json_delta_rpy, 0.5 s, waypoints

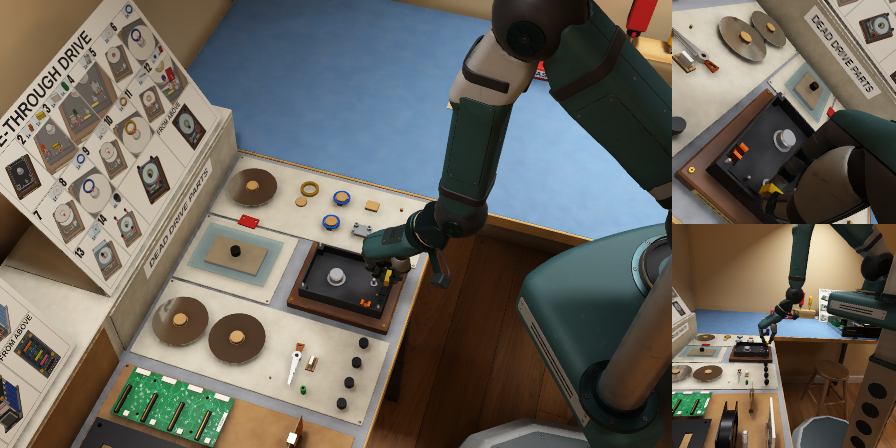R 335 295 65, 3 -11 -99, 60 80 -7, 0, tips 15 38 124, 17 57 126, 7 45 65. Base. Camera -340 606 1145, 59 -19 -79, -31 -95 0

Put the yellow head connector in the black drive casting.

{"arm": {"position": {"x": 24.9, "y": -18.4, "z": 9.7}, "rotation": {"roll": -0.4, "pitch": 0.8, "yaw": -5.0}, "thumb": {"thumb_x": 1.0, "thumb_y": 5.5, "thumb_z": -1.4}, "index": {"index_x": 1.0, "index_y": -7.7, "index_z": -2.6}, "middle": {"middle_x": 0.0, "middle_y": 0.1, "middle_z": 0.0}}, "base": {"forward": 0.2, "left": 0.0, "turn_left": 0.0}}
